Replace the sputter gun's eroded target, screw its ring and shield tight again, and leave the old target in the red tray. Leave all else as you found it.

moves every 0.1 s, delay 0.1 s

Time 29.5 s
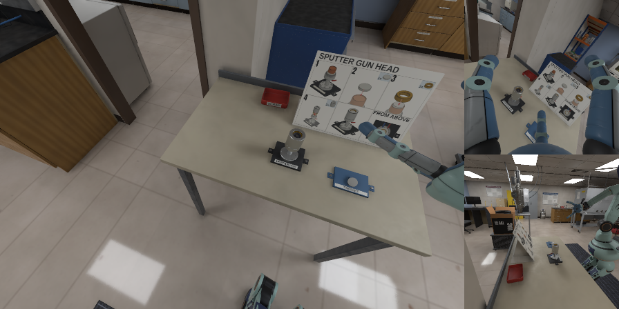C555 R573556306483511598598509516142t500418647i571541647m429541647e527503198

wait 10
B501502500
B503506500
B505512500
B508518500
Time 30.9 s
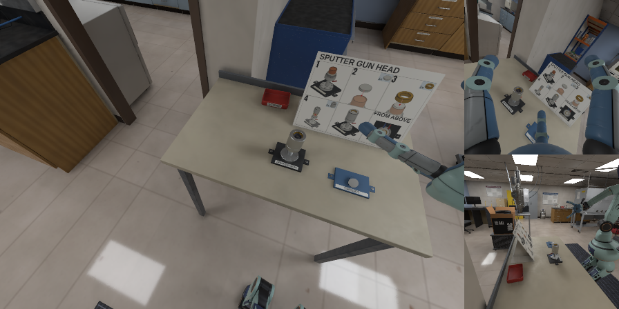C555 R573556306483511598598509516142t500418647i571541647m429541647e527503197

B510523500
B512527500
B514531501
B515533501
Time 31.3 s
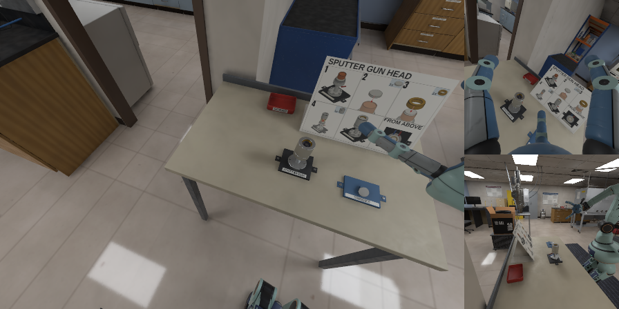C555 R573556306483511598598509516142t500418647i571541647m429541647e528503196

B515534500
B516535500
B516535500
B514533501
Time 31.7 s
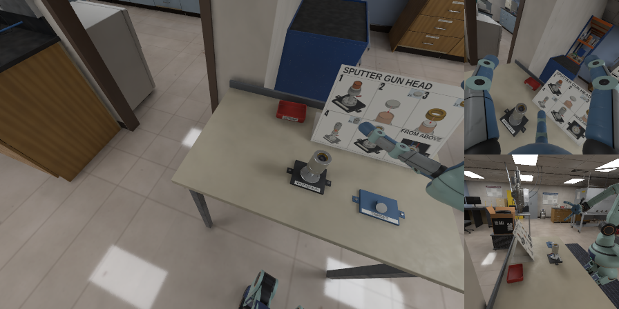C555 R573556306483511598598509516142t500418647i571541647m429541647e528503196

B513530501
B512526500
B510522500
B508518500
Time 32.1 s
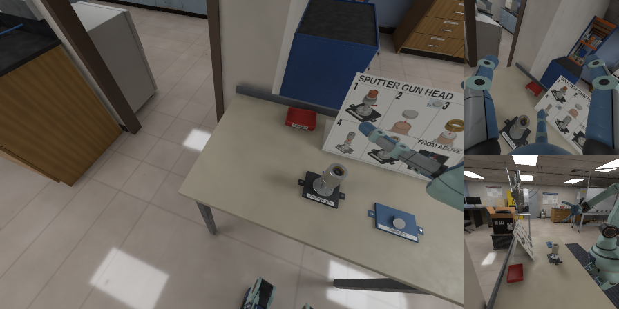C555 R573556306483511598598509516142t500418647i571541647m429541647e528503196

B505512500
B502506500
hold
hold
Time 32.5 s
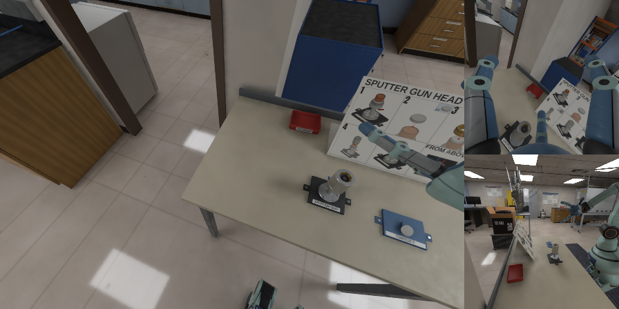C555 R573556306483511598598509516142t500418647i571541647m429541647e527503197

hold
hold
hold
hold
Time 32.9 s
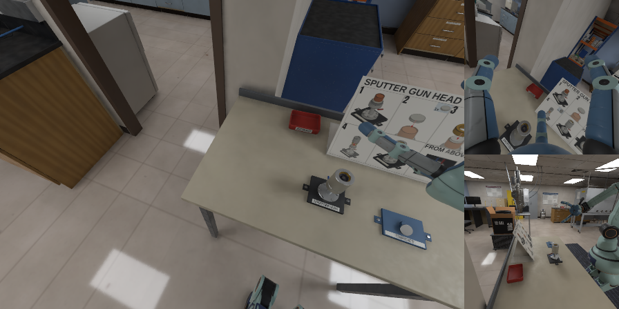C555 R573556306483511598598509516142t500418647i571541647m429541647e527503197

R501503500497501504500t500507500i494497500m506497500
R502506501494501508500t500512500i490494500m510494500
R502510503491502511500t500511500i490494500m510494500
R504514504486503513500t500508499i491495499m509495499
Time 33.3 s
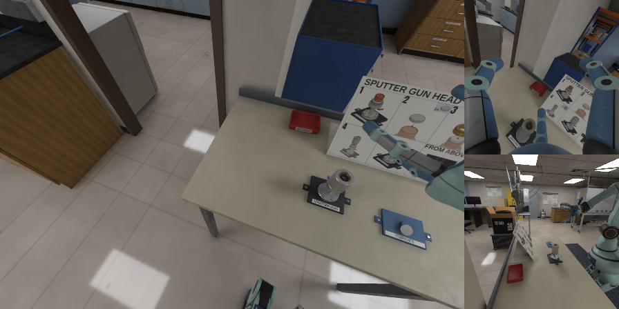C555 R573558306483516597597518514128t500428647i563536647m437536647e527503198

R505519504482504514500t500506500i491495500m509495500
R505523504480505513500t500505500i490495500m510495500
R506527506477507513500t500506500i490494500m510494500
R507529507476508512500t500507500i490494500m510494500
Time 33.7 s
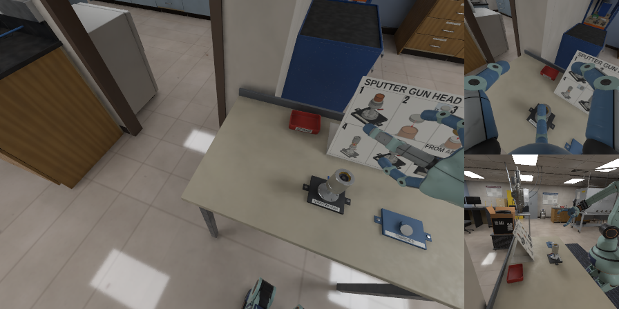C555 R576568308484538591592540500105t500436647i551530647m449530647e530503198

R507530507474509511500t500508500i490494500m510494500
R506530507472510510500t500508500i496498500m504497500
R506529508472512508500t500508500i496498500m504498500
R506530508472513507500t500509500i496498500m504498500
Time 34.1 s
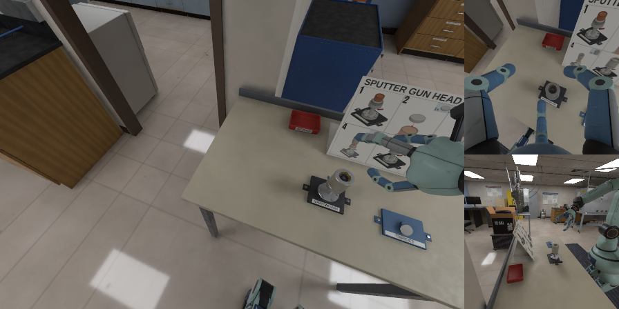C555 R578582311487569571582548469084t500446647i542524647m458524647e538502202

R506530509473515506500t500508500
R506529509473516504500t500503500i493495499m507496499
R505527508475516503500t500514497i479487494m521488494
R504525508476517502500t500506499i494496499m506496499
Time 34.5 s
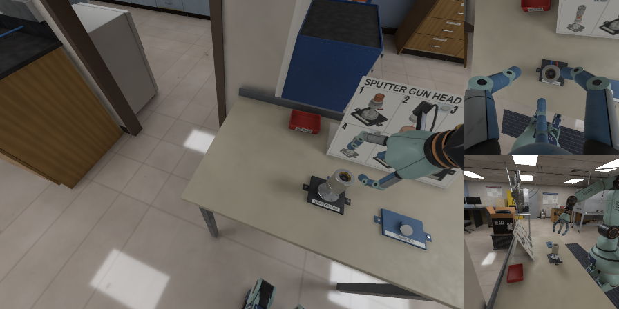C555 R581596314493591541568534435069t500454647i535520646m465520646e549502215

R503522507479518501500t500499500i507504501m493504501
R503519506481518500500
R502516505484518500500t500496501
R502513505487517499500
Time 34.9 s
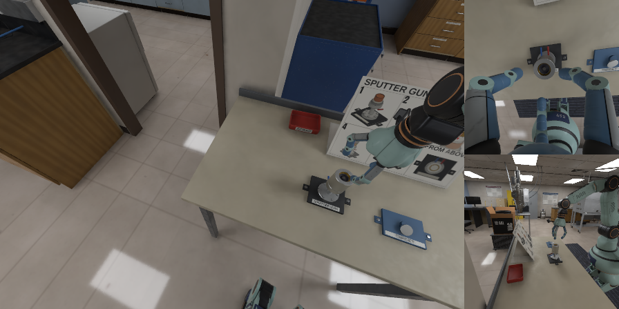C555 R583605316498599512547512413068t500457646i536521646m464521646e555507232

R501509504491514499500
R500506502494511500500
R500503501497506500500
hold
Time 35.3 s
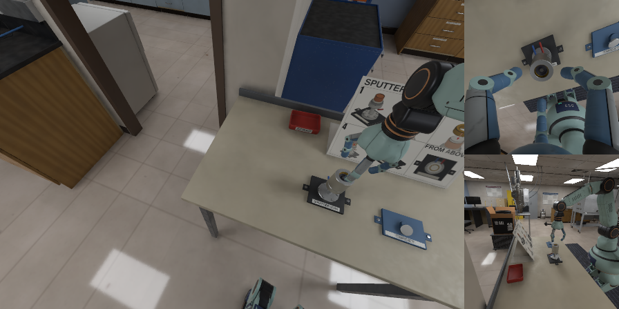C555 R583609317500600500529500404072t500456647i538521646m462522646e558510241

hold
R499509500
R499518500
R499525500
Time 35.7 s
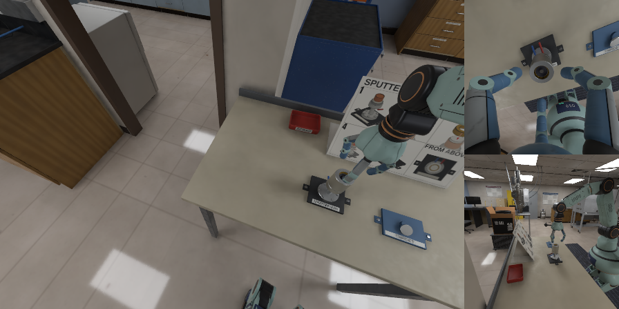C555 R583612317500600500529500404072t500456647i538521646m462522646e558511243

R500527500
R500525500
R500520500
R500515500
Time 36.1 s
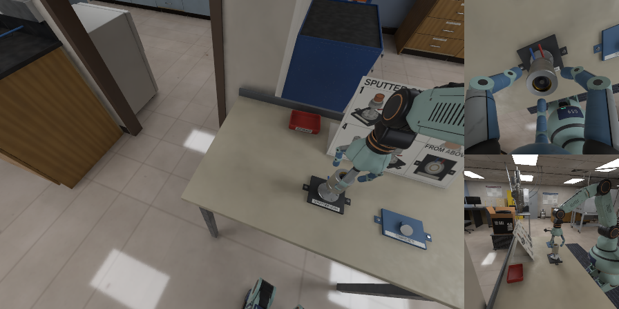C555 R583623317500600499529499404072t500456647i538521646m462522646e560513247

R500511499
R500505500
R500501500
hold
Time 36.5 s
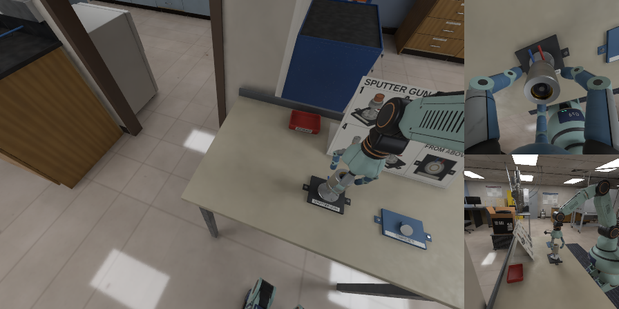C555 R583626317500600500529500404072t500456647i538521646m462522646e560514249

hold
Rt500512500i490495500m510494500
hold
Rt500511500i490495500m510494500
Rt500509498i489493497m511494497
Rt500521492i474485488m526485488
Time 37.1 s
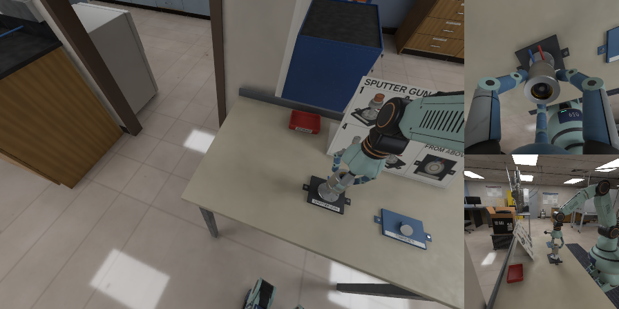C555 R583626317500600500529500404053t500466647i530517647m470517647e560514249

Rt500533483i461477474m539478474
R500500500500498500500i462478476m538478476
R500499500500494500500t500530485i463479477m537479477
R500499499500488500500
